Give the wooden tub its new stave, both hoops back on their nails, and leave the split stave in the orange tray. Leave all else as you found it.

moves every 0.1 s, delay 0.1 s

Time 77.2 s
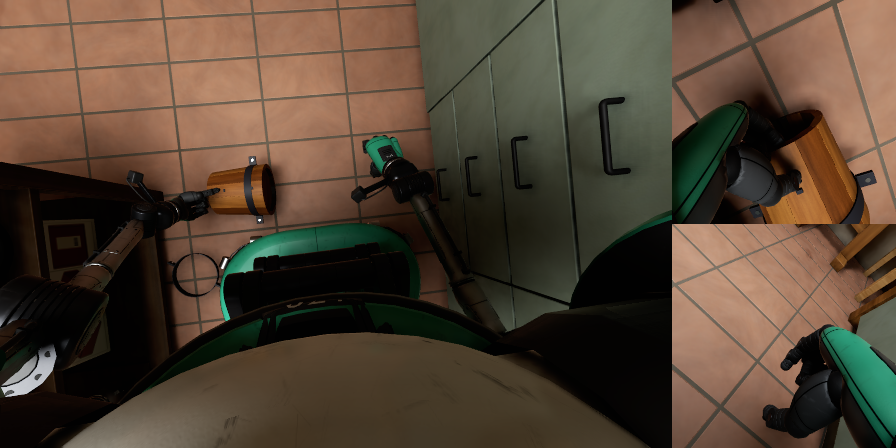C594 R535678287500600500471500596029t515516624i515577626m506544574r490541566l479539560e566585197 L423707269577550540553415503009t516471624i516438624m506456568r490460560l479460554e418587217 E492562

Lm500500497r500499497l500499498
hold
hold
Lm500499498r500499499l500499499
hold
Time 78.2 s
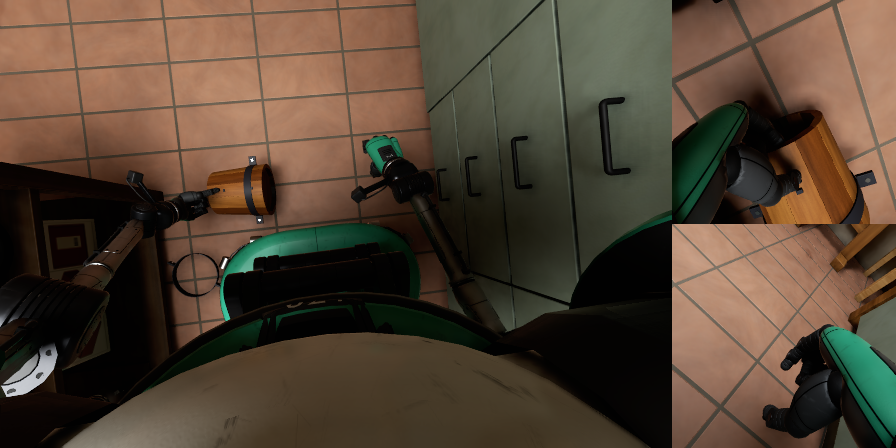C594 R535678287500600500471500596029t515516624i515577626m506544574r490541566l479539560e566585197 L423708269577550540553415503009t516471624i516438624m507455563r490458556l478458551e418587217 E492562

R501497506501501500500e505501505 L502499500499500502500
R502495512502501500500e509502508 L504497501
R503493517503501500500e511502511 L507495501500500502500
R504493521503502500500e511503514 L509493501500500502500
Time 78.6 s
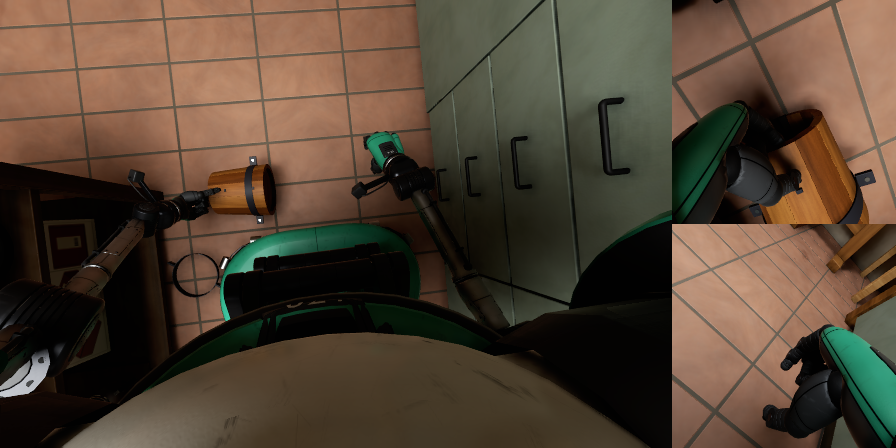C594 R535677291500600502472499596029t515516624i515577626m506544574r490541566l479539560e568585199 L424707269577551539554416504009t516471624i516438624m507455563r489458556l478458551e417587215 E492562

R504492521503502500500e511503515 L512491501
R504492521503502501500e511503515 L513490501500500502500
R505492522503502501500 L514488501
R504492522503502500500 L515487501500500502500
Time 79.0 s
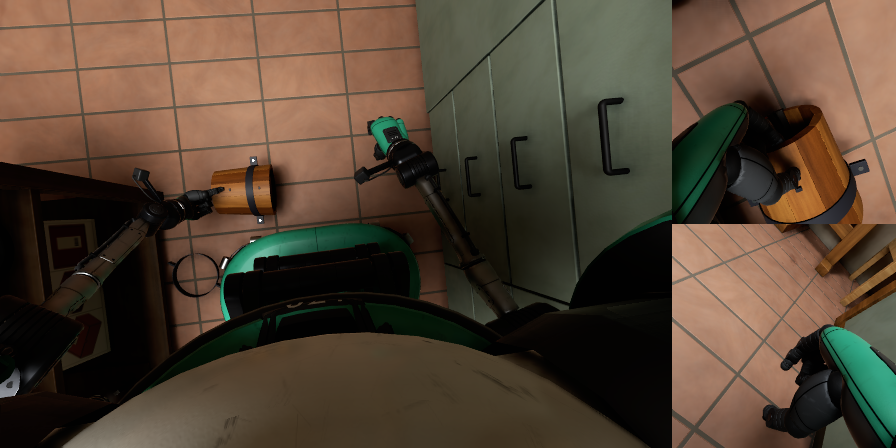C594 R537674300499600506474494596029t515516624i515577626m506544574r490541566l479539560e573587204 L429703270575553539556417504006t516468623i516439624m507455563r489458556l478458551e411584211 E492562

R504491522503502500500 L517488501t500489497i501512497r500499500e484490498
R504491522503502500500 L517488502500501501500
R504491522503502500500 L517488502
R504492521503502500500 L518489501499500501500t500489497i502513496
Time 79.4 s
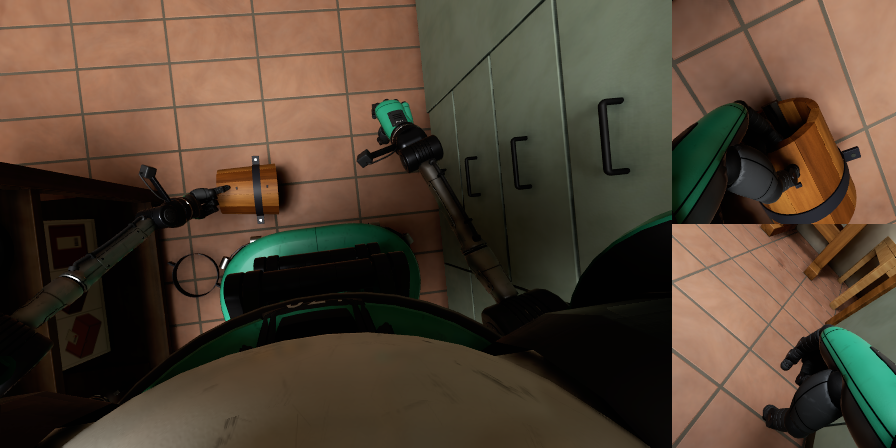C594 R539670309500600510477491597029t515516624i515577626m506544574r490541566l479539560e573588209 L435698270575554538558418503003t517465623i516439625m507455563r490457556l478458551e405580209 E492562

R504492520503502501500 L518490502
R503495515 L518491502500500501500
R502496510502500500500 L517492501500500501500i502514496
L513494501500500501500
